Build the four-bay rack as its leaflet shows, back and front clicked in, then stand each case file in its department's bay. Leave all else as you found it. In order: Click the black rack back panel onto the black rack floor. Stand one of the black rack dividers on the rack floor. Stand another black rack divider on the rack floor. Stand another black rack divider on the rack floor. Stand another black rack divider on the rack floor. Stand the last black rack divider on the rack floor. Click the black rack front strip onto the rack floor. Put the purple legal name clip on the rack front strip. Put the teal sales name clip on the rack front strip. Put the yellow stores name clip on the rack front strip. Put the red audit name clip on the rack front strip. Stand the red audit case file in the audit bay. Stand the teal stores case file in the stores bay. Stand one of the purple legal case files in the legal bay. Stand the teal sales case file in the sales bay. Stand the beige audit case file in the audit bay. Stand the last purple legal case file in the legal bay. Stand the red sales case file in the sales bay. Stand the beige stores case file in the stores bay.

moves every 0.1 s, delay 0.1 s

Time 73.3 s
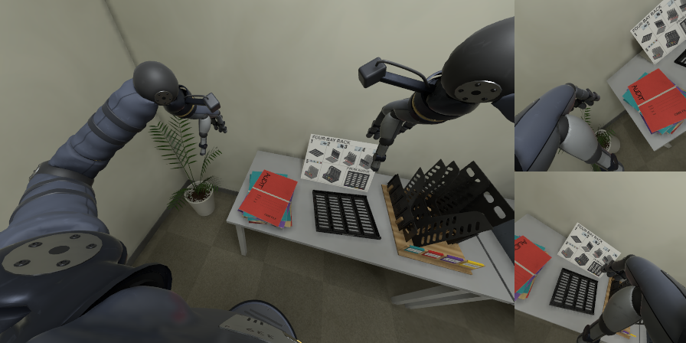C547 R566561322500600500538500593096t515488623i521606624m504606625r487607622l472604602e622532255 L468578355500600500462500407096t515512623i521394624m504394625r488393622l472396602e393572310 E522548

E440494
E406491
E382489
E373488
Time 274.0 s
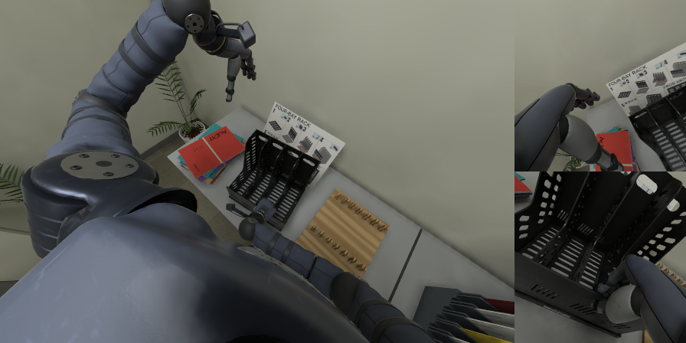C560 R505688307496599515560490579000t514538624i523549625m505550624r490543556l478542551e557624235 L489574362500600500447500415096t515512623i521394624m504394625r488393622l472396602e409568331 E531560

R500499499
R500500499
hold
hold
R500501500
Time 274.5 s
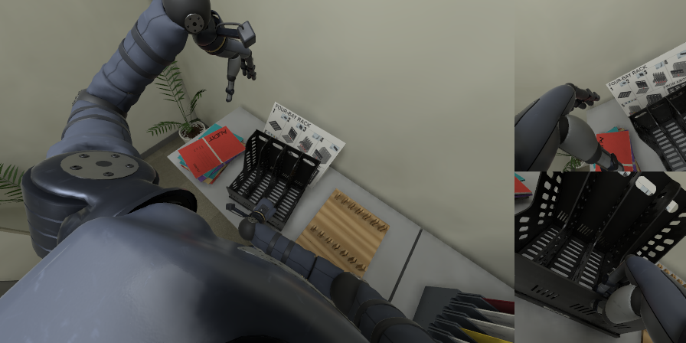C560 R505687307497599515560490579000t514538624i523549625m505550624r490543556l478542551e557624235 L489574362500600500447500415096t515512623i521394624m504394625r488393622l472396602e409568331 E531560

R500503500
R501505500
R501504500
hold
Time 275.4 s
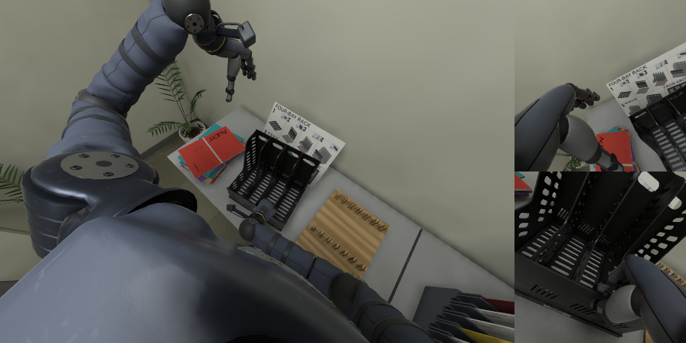C560 R505690307497599515560490579000t515538624i524549625m506550624r490543556l478542551e556624235 L489574362500600500447500415096t515512623i521394624m504394625r488393622l472396602e409568331 E531560

R499505498
R499505499
R499506499
R499509498
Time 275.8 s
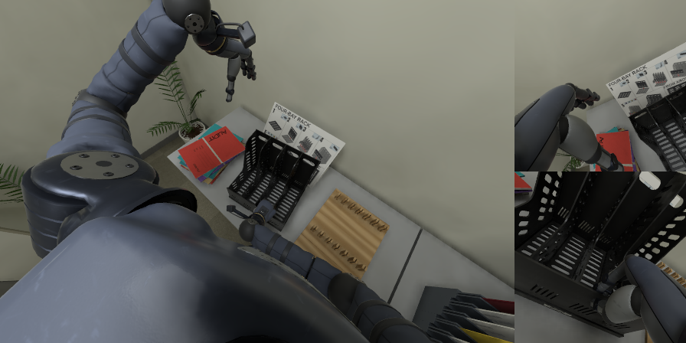C560 R505691307497599515560490579000t515538624i524549625m507550624r490543556l478542551e555624235 L489574362500600500447500415096t515512623i521394624m504394625r488393622l472396602e409568331 E531560

R499511498
R500513498i493477487
R500515499e497500502
R500515498499500500500e497500502
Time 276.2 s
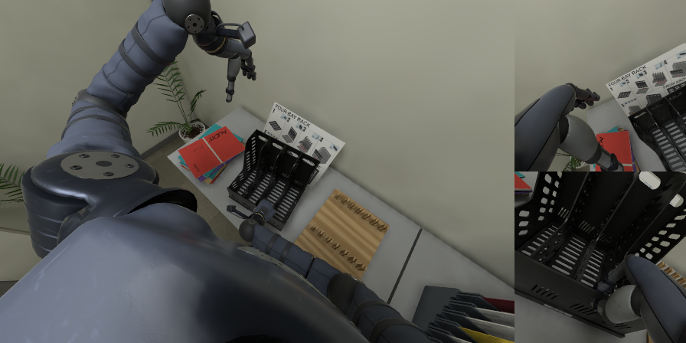C560 R505692308496599516560489579000t515539623i523549625m507550623r490543556l478542551e555624235 L489574362500600500447500415096t515512623i521394624m504394625r488393622l472396602e409568332 E531560

R500500501500500500500e500501499
hold
hold
hold
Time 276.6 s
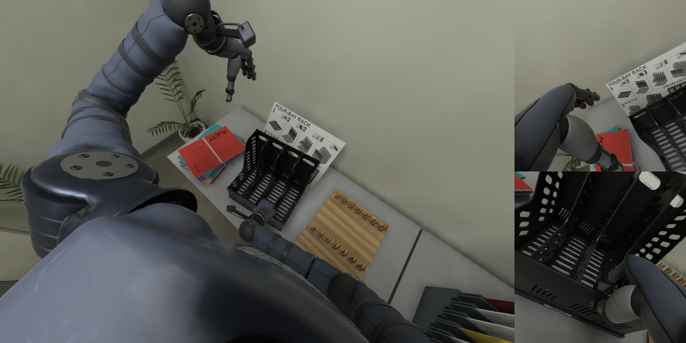C560 R505691307496599516560489579000t515539623i523549625m507550624r490543556l478542551e555624234 L489574362500600500448500415096t515512623i521394624m504394625r488393622l472396602e409568331 E531560

hold
hold
Rt504531484i495483492m498487492
Rt501510497i499495498m499496498
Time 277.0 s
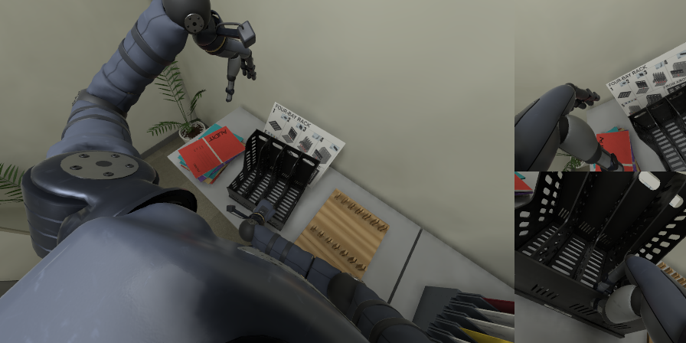C560 R505691308496599516560489579000t515539623i523550625m507551624r490543556l478542551e555624235 L489574362500600500448500415096t515512623i521394624m504394625r488393622l472396602e409568331 E531560

Rt500499500i500501500m500501500
Rt500498500i500502500m500502500
Rt500497500i499504500m501503500
Rt500496500i500505500m500504500
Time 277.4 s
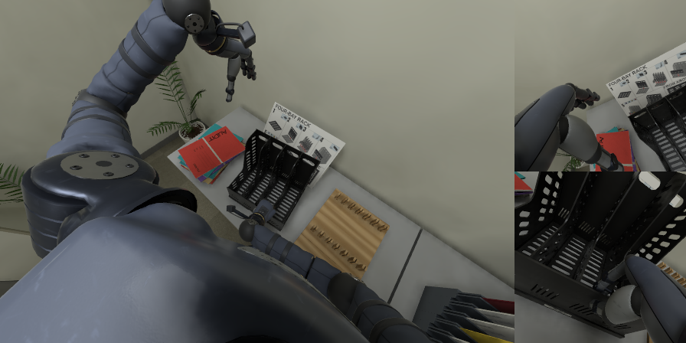C560 R505691308496599516560489579001t515536624i524552626m507553624r490543556l478542551e555624235 L489574362500600500447500415096t515512623i521394624m504394625r488393622l472396602e409568331 E531560

Rt500493500i500512500m500508501r500500503l500500503
R500500500t500495500i500509500m500508501r500499504l501498505
Rt500498500r500498507l501497505
Ri500501500l501498504
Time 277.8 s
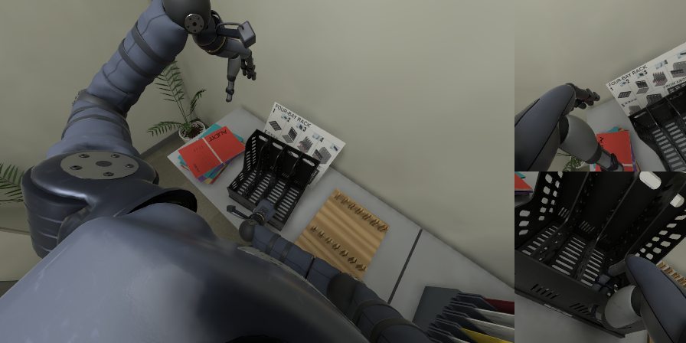C560 R505692308496599516560489579016t515530624i524562626m507561625r490542559l478541554e555624234 L489574362500600500447500415096t515512623i521394624m504394625r488393622l472396602e409568331 E531560

Rr500500503l500500503
Rr500500502l500500502
Rr500500502l500500502
hold
R500497500
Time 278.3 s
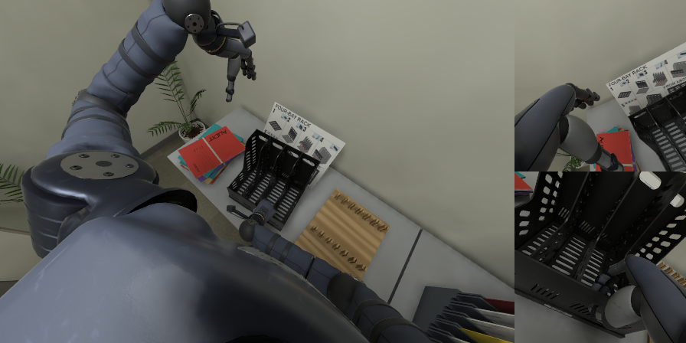C560 R505692308496599516560489579016t515531624i524562626m507562625r490541565l478539559e555624235 L489574362500600500447500415096t515512623i521394624m504394625r488393622l472396602e409568331 E531560

R500486500r500499501
R501475500
R502469500
R506469499500499500500t500497501i500504500m499504501
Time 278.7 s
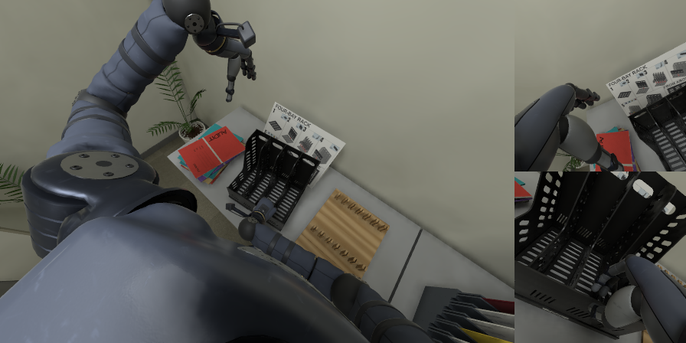C560 R505684308496599516560489579016t515531624i524562626m507562625r490540566l478539559e557624234 L490574362500600500447500415096t515512623i521394624m504394625r488393622l472396602e409568331 E531560

R520477497500496500500e527497498
R535485494500494500500m499504500e543494494
R549489492500491500500e556490487
R558490491499489500500e563484481
